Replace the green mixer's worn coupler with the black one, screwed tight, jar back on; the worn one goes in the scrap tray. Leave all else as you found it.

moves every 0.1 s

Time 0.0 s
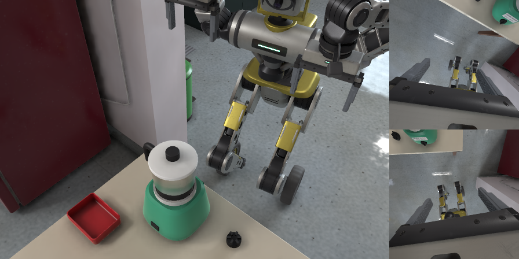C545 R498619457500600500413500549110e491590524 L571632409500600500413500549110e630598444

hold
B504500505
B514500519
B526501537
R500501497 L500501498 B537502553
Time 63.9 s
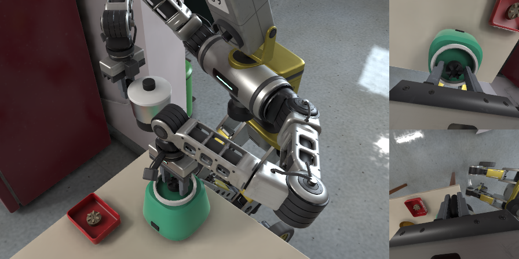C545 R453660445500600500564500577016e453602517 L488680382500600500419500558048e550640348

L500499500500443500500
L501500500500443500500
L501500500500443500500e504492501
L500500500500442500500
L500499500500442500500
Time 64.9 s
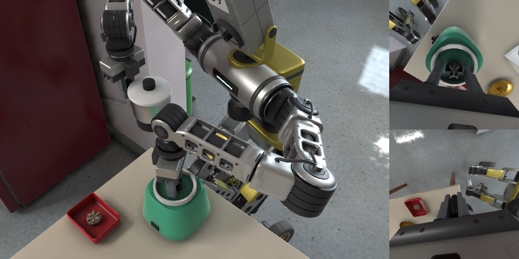C545 R453660445500600500564500577016e453602517 L488680382500600500491500400048e552633349

L500500500500443500500e503491503
L500499500500443500500
L500499500500443500500
L500500500500443500500
L500500500500443500500e502490504
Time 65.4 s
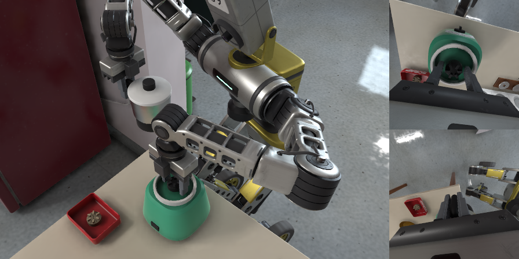C545 R453660445500600500564500577016e453602517 L488680382500600500581501442048e553630350

L500500500500443500500
L500500500500443500500
L500500500500443499500
L501500500500443499500e502489505
L500499500500444500500
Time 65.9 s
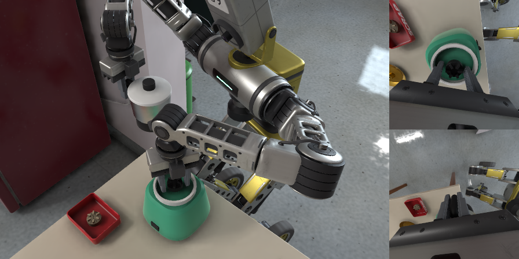C545 R453660445500600500564500577016e453602517 L488680382500600500591500541048e554625352

L500499500500462500500
L500500500500484500500
hold
L500500500500500500460
L500500500500501500460
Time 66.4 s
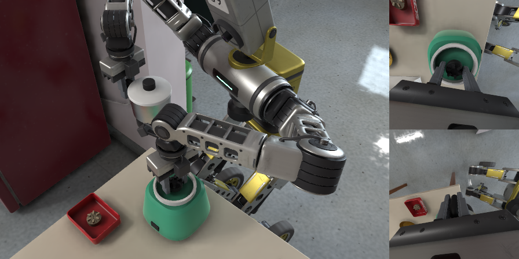C545 R453660445500600500564500577016e453602517 L488679382500600500578500562037e554623353

L500500500500501500460
L500500500500500500500
L500500500500501500500
L500500500500519500500
L500500500500541500500
L500500500500554500500
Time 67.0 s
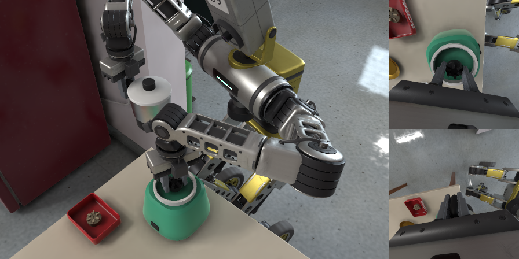C545 R453660445500600500564500577016e453602517 L488679382500600500593500537036e554625352

L500500500500557500500e499506497
L500500500500557500500
L500500500500557500500
L501500500500557500500
L501500500500557500500
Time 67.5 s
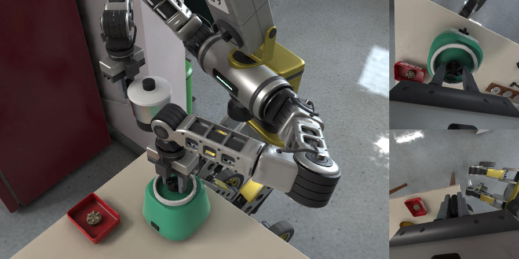C545 R453660445500600500564500577016e453602517 L488680382500600500579500438036e553629351

L501500500500557500500e499507497
L501500500500557500500
L501500500500557500500
L501500500500557500500
L501500500500557500500e500506498
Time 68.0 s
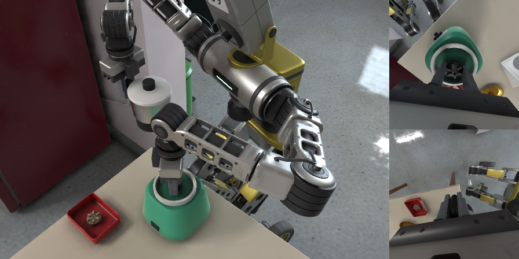C545 R453660445500600500564500577016e453602517 L488680382500600500486500401036e551634349

L501500499500557500500
L501500499500557500500
L501500499500557500500
L501500499500557500500e499505499
L501500499500557500500
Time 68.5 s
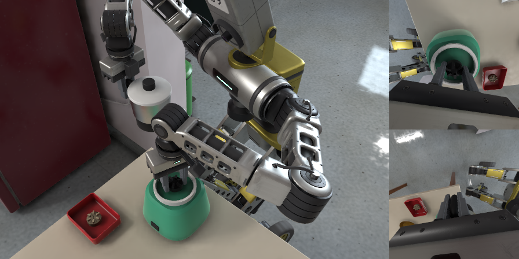C545 R453660445500600500564500577016e453602517 L488680382500600500407500462036e551637348

L501500499500557500500
L501500499500558500500
L500500499500558500500e498505499
L500500499500557500500
L500500499500557500500
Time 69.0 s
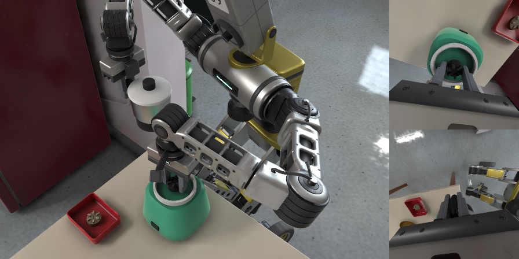C545 R453660445500600500564500577016e453602517 L488680382500600500421500562036e550641347

L500500499500557500500e499505499
L500500499500557500500
L500500499500555500500
L500500499500538500500
L500500499500516500500
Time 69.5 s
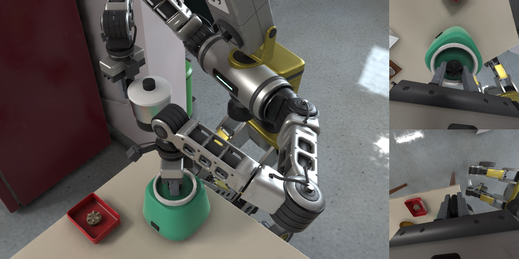C545 R453660445500600500564500577016e453602517 L488680382500600500503500600036e548644347

hold
L500500500500500500500
L500500500500500500511
hold
L500500500500498500500
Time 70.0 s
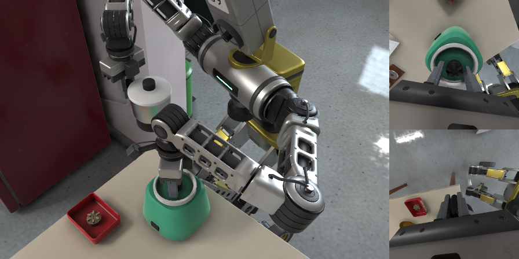C545 R453660445500600500564500577016e453602517 L488680382500600500507500600047e548644347

L500500500500481500500
L500500500500459500500e502493501
L500500500500446500500
L500500500500443500500
L500500500500443500500
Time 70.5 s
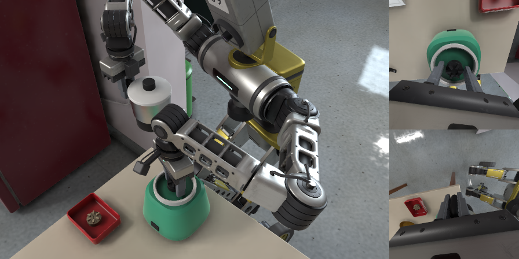C545 R453660445500600500564500577016e453602517 L488680382500600500440500580047e549642347

L500500500500443500500e503492501
L500500500500443500500
L500500500500443500500
L500500500500443500500
L500499500500443500500e503492502
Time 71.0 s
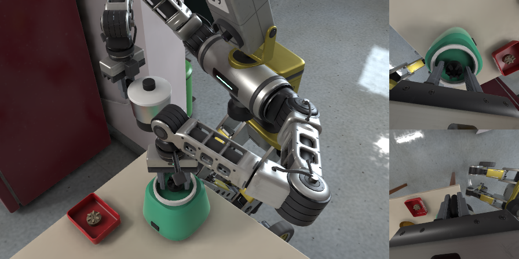C545 R453660445500600500564500577016e453602517 L488680382500600500401500489047e550638348

L500500500500443500500
L500500500500443500500
L500500501500443500500e503493501
L500500501500443500500
L500500500500443500500
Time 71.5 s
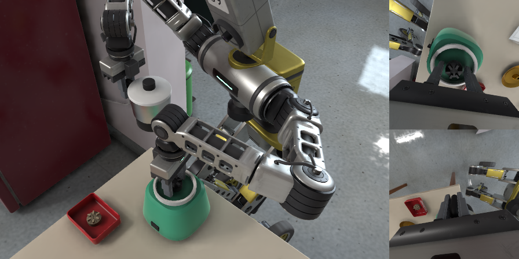C545 R453660445500600500564500577016e453602517 L488680382500600500460500408047e551634349

L500500500500443500500e503490503
L501499500500443500500
L500499500500443500500
L500500500500443500500
L500500500500443500500
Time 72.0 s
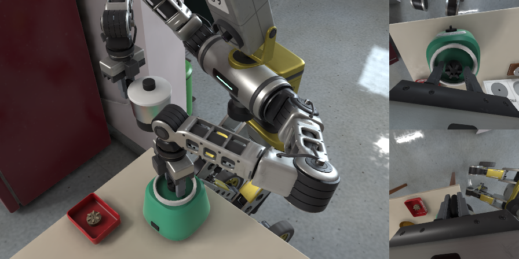C545 R453660445500600500564500577016e453602517 L488680382500600500559501420047e553631350

L500500500500443500500e502490504
L500500500500443499500
L500500500500443499500
L500500500500443500500
L501500500500442500500e503490504
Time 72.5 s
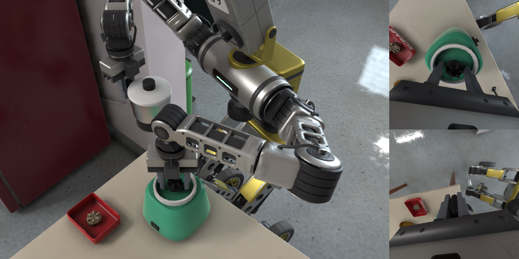C545 R453660445500600500564500577016e453602517 L488680382500600500599500511047e554626352

L500499500500444500500
L500499500500462500500
L500500500500484500500
hold
L500500500500500500460
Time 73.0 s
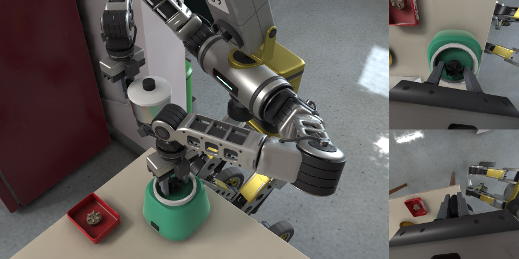C545 R453660445500600500564500577016e453602517 L488680382500600500578500562047e554623353

L500500500500500500460
L500500500500500500460
L500500500500500500490
L500500500500502500490
L500500500500519500490
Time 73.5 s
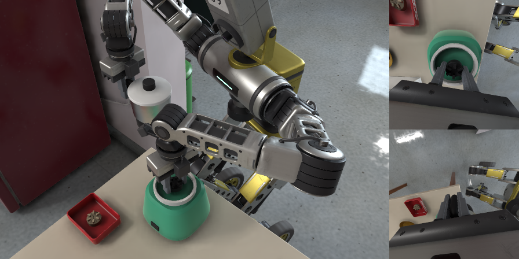C545 R453660445500600500564500577016e453602517 L488680382500600500581500559036e554623353

L500500500500541500500
L500500500500554500500e499507497
L500500500500557500500
L500500500500557500500
L500500500500557500500
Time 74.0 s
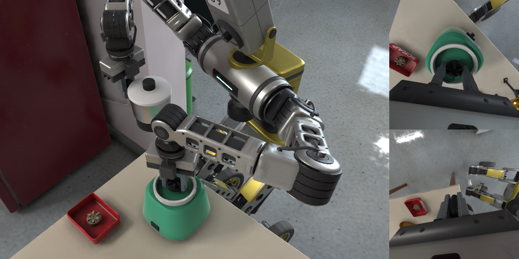C545 R453660445500600500564500577016e453602517 L488680382500600500594500466036e553628351

L501500500500557500500e499507497
L501500500500557500500
L501500500500557500500
L501500500500557500500
L501500500500557500500e499508497
